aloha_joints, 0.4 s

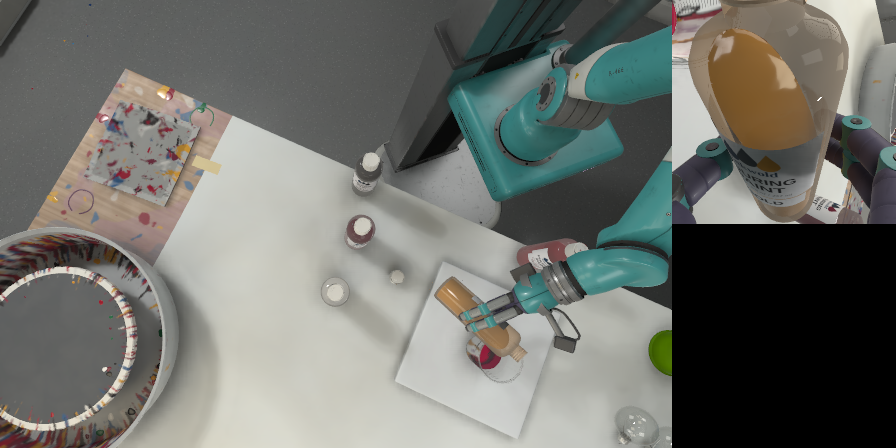R joints 28 10 126 109 -46 -38, 347 -315 1000, 13 -79 -60, -8 -62 78, 40, tips 0 -30 122, 10 23 123, -10 26 123. Torso joints 504. Camera 215 -517 1611, -15 7 -99, 35 94 1
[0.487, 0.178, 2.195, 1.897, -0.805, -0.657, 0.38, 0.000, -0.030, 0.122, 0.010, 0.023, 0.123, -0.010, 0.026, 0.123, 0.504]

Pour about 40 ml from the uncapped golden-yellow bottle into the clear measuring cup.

[0.412, 0.255, 2.083, 2.103, -1.064, -0.867, 0.24, 0.000, -0.017, 0.120, 0.010, 0.015, 0.121, -0.010, 0.015, 0.121, 0.504]
